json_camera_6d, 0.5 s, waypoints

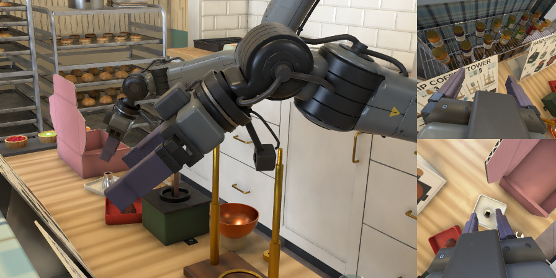R -271 38 1376, -43 85 31, 8 -31 95, 42. L -91 42 582, -77 60 21, 2 -30 95, 94. Base. Camera 564, 1 -95 -31
{"right": {"position": [-0.271, 0.038, 1.376], "rotation": [-0.898, -0.435, -0.065, 0.080, -0.307, 0.948], "gripper": 0.042}, "left": {"position": [-0.091, 0.042, 0.582], "rotation": [-0.636, -0.739, -0.223, 0.020, -0.305, 0.952], "gripper": 0.094}, "base": [0.000, 0.000, 0.000]}

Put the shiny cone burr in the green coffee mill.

{"right": {"position": [-0.270, 0.096, 1.394], "rotation": [-0.898, -0.435, -0.063, 0.080, -0.303, 0.950], "gripper": 0.042}, "left": {"position": [-0.091, 0.042, 0.582], "rotation": [-0.636, -0.739, -0.223, 0.020, -0.304, 0.952], "gripper": 0.094}, "base": [0.000, 0.000, 0.000]}
